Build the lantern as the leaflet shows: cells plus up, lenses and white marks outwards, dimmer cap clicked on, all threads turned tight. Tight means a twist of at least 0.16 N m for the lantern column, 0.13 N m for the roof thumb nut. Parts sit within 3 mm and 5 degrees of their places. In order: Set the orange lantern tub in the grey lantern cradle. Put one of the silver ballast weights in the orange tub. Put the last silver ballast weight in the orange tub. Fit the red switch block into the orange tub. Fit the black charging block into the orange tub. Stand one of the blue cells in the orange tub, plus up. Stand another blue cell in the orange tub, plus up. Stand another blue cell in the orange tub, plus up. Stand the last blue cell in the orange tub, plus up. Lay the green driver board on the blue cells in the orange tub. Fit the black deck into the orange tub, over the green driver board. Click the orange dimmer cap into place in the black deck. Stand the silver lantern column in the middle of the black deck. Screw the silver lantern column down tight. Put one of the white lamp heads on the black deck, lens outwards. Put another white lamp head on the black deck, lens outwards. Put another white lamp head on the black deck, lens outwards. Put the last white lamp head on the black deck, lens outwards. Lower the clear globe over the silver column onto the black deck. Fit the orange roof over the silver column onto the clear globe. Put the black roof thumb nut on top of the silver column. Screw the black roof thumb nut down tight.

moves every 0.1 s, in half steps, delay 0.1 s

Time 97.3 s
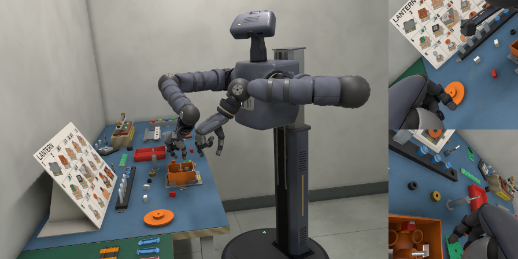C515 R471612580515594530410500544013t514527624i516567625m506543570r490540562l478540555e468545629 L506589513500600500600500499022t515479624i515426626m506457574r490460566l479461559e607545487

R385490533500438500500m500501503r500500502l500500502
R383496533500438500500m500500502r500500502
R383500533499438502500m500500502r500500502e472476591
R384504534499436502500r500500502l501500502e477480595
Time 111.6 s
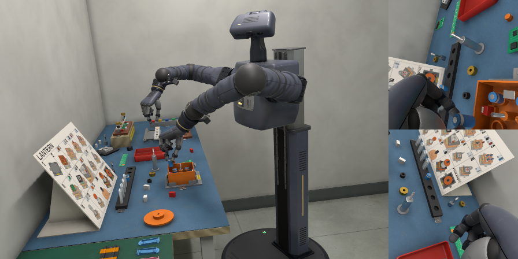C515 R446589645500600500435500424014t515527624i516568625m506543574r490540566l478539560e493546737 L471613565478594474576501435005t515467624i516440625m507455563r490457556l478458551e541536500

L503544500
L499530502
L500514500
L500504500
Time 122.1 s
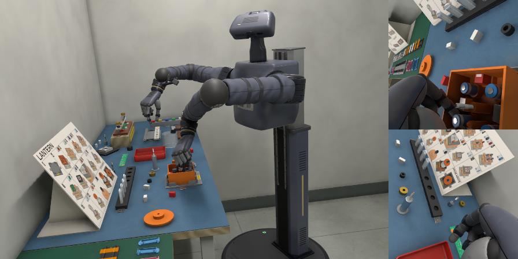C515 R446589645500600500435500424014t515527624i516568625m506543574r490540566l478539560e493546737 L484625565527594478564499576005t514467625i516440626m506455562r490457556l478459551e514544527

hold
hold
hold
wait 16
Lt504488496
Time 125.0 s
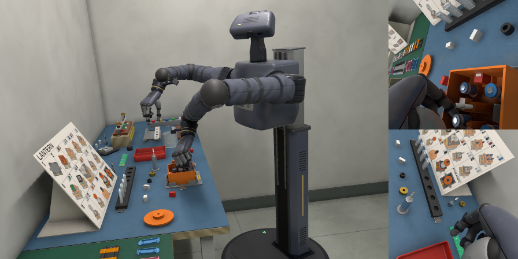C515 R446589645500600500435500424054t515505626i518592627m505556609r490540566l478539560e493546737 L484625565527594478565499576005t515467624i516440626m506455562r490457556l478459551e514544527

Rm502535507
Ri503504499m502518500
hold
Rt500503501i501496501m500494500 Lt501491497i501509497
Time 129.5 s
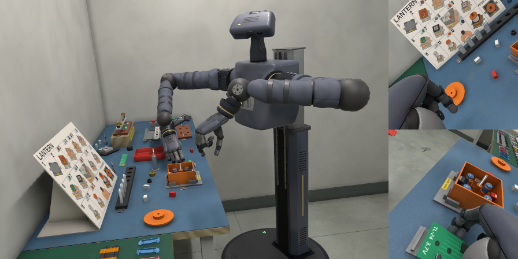C515 R477633608524597499507498400054t515512625i524581626m507581625r490540566l479539560e465553704 L506589513499600500600501499015t515474625i515432625m506457574r490460566l479461560e607547487

Rt500505500m499499500l500500497
Ri500498500r500500497
Rm500498500r500501498l500501498
Rr500501498
R499500502
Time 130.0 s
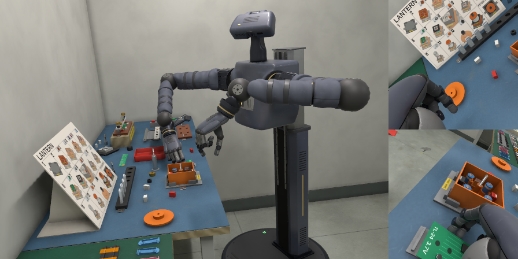C515 R477633608524597500507498400054t515512625i524581626m507581625r490541562l479540556e464553704 L506589513499600500600501499015t515474625i515432625m506457574r490460566l479461560e607547487

R499488502
R500472500
R501450498
R499434494
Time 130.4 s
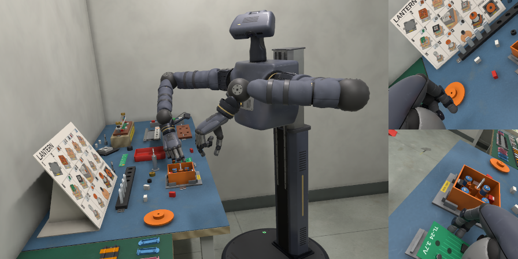C515 R477627608524597500507498400053t515512625i524581626m507581625r490541561l479540556e465551705 L506589513499600500600501499015t515474625i515432625m506457574r490460566l479461560e607547487

R501430470501498506500e494458482
R502436440500500513500e482446449
R504450413499500517500e475448420
R504468400499500517500e475452397
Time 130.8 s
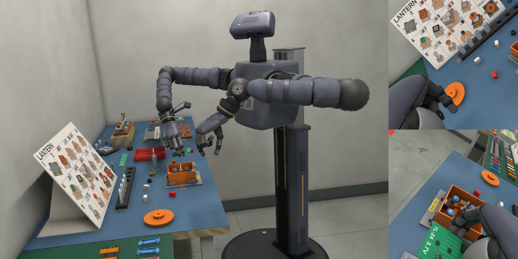C515 R477614597516599499507498400053t515512625i524581626m507581625r490541561l479540556e462541696 L506589513499600500600501499015t515474625i515432625m506457574r490460566l479461560e607547487

R502482396499500517500e480458391
R501490400499500517500e489468390
R503500417499500514500e495480408
R502510440498500512500e499492432
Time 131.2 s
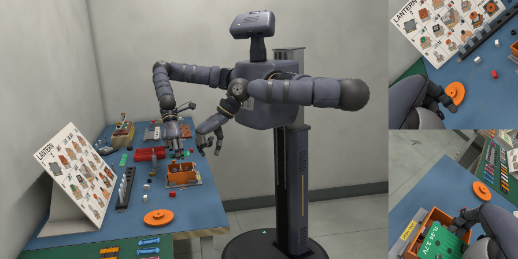C515 R477611576504600500508499400053t515512625i524581626m507581625r490541561l479540556e459534673 L506589513499600500600501499015t515474625i515432625m506457574r490460566l479461560e607547487

R501518467496500507500e500502459
R500522487
R498514499499500502500
hold
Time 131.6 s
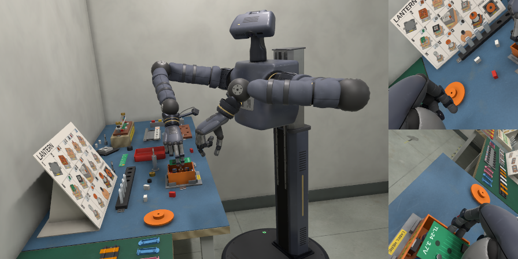C515 R477615571501600499508498400053t515512625i524581626m507581625r490541561l479540556e459535667 L506589513499600500600501499015t515474625i515432625m506457574r490460566l479461560e607547487

R500500500
hold
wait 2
R500502500499502502500
R501506498499502504500
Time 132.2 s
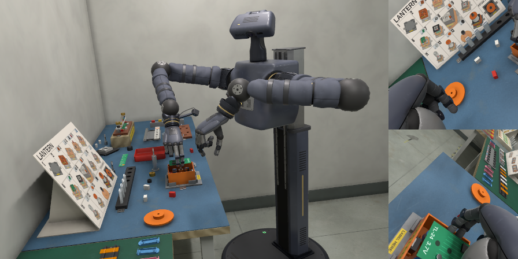C515 R477615571501600498508498400053t515512625i524581626m507581625r490541561l479540556e459535667 L506589513499600500600501499015t515474625i515432625m506457574r490460566l479461560e607547487

R503508500
R500508500
R498506499
R498506499
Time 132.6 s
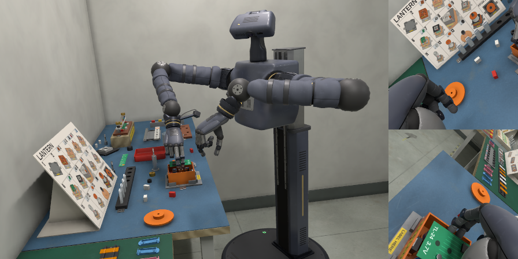C515 R477617571499600498507498400053t515512625i524581626m507581625r490541561l479540556e459535666 L506589513499600500600501499015t515474625i515432625m506457574r490460566l479461560e607547487

R500506500
R502506501
R502508501
R500510500
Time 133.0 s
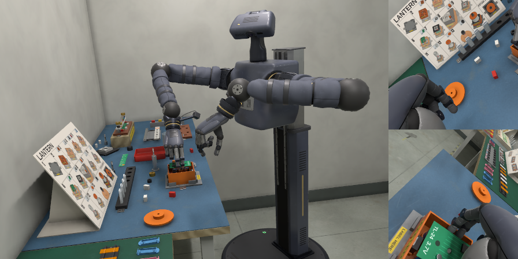C515 R477618571499600498507498400053t515512625i524581626m507581625r490541561l479540556e459537666 L506589513499600500600501499015t515474625i515432625m506457574r490460566l479461560e607547487

R499512502
R500512500
R500510500
R500510500
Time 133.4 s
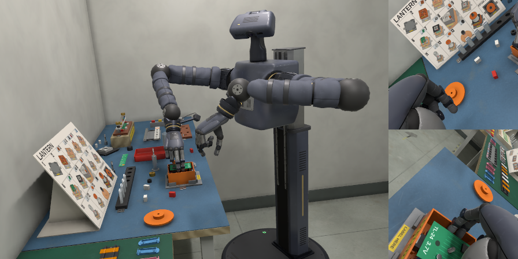C515 R477621571499600498507498400053t515512625i524581626m507581625r490541561l479540556e458538666 L506589513499600500600501499015t515474625i515432625m506457574r490460566l479461560e607547487

R500510500
R500506500
hold
hold
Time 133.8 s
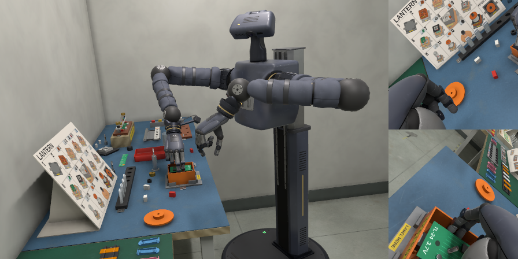C515 R477622571499600498507498400053t515512625i524581626m507581625r490541561l479540556e458539666 L506589513499600500600501499015t515474625i515432625m506457574r490460566l479461560e607547487

R500504500t500503500m500499500
Rt500501500i500499500m500499500
Rt500499500i500502500m500502500
R499500502t500497500i500503500m500503500
R500486500t500496500i500505500m500505500
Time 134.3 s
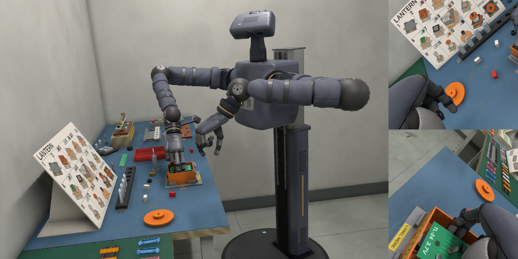C515 R477622571499600498507498400055t515511625i524581626m507581625r490541561l479540556e458540666 L506589513499600500600501499015t515474625i515432625m506457574r490460566l479461560e607547487

R497470503502502501500e505472504
R485460519502512501500m500503500r500500502l500500501e505466525
R467460540500522500500i500501500l500500502e505474551
R443470567500536500500r500500502e506486578
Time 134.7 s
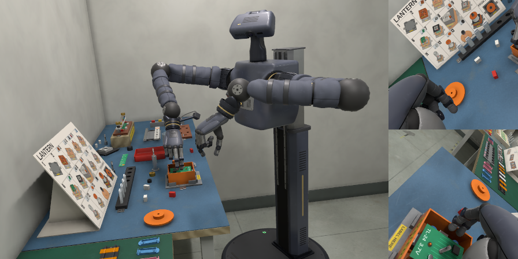C515 R476617572498600498503499400063t515508625i524586626m507586625r490541562l479540556e459535668 L506589513499600500600501499015t515474625i515432625m506457574r490460566l479461560e607547487

R426482587501546498500r500500502l500500502e510498596
R419492596501550498500r500500502e515508602
R419494596500552500500e520512599
R419498596500552500500r500499501e525512590
